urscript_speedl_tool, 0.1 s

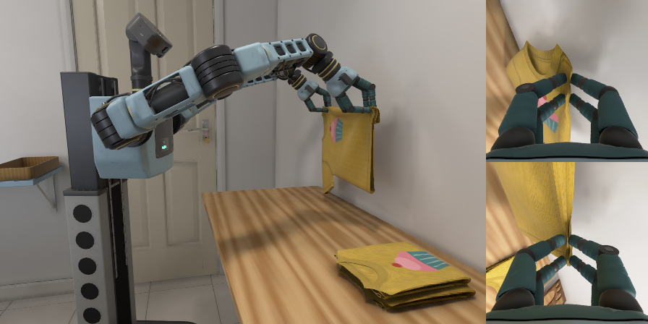R 344 -5 861, 74 68 3, 67 -74 3, 1, tips 19 -9 128, 19 8 129, -19 10 129, -19 -7 129. L 326 -5 1216, 74 68 4, 68 -74 3, 0, tips 18 10 129, 19 -7 128, -19 -8 129, -19 9 129. Base. Camera 1140, 0 17 99, 100 0 0

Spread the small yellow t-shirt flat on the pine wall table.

speedl(in_tool([-0.099, 0.027, 0.034, 0.00, 0.00, 0.00]), a=5) # right
rq_move(255) # right
set_thumb([0.000, 0.000, 0.000]) # right
set_index([0.000, 0.000, 0.000]) # right
set_middle([0.000, 0.000, 0.000]) # right
set_ring([0.000, 0.000, 0.000]) # right
speedl(in_tool([-0.098, 0.045, 0.045, 0.03, -0.04, 0.06]), a=5) # left
rq_move(255) # left
set_thumb([0.000, 0.000, 0.000]) # left
set_index([0.000, 0.000, 0.000]) # left
set_middle([0.000, 0.000, 0.000]) # left
set_ring([0.000, 0.000, 0.000]) # left
set_base([-0.060, 0.038, 0.08])
